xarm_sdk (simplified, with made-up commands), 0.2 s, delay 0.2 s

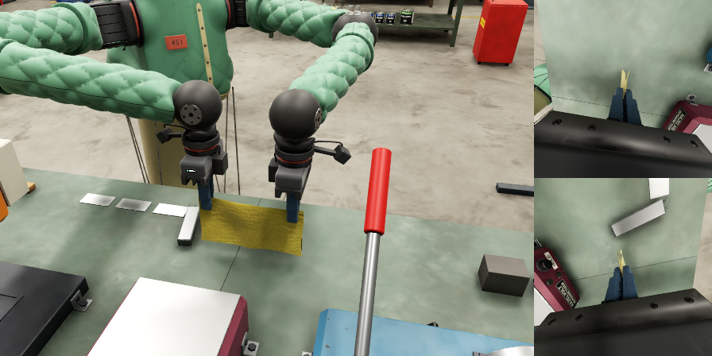R 810 -256 121, 1 -1 -100, -71 71 -1, 3. L 935 -132 119, 0 -1 -100, 70 -71 1, 3. Camera 1491 -520 636, -72 43 -54, 52 85 -2
right.set_servo_cartesian([810.0, -255.8, 120.8, -179.4, 0.0, -134.9])
right.set_gripper_position(24)
left.set_servo_cartesian([934.7, -132.3, 119.1, 179.6, 0.1, 44.6])
left.set_gripper_position(24)

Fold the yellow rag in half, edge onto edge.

right.set_servo_cartesian([771.6, -217.6, 83.7, -166.1, -0.1, -134.9])
right.set_gripper_position(42)
left.set_servo_cartesian([897.8, -92.5, 82.6, 166.4, 0.1, 44.7])
left.set_gripper_position(39)
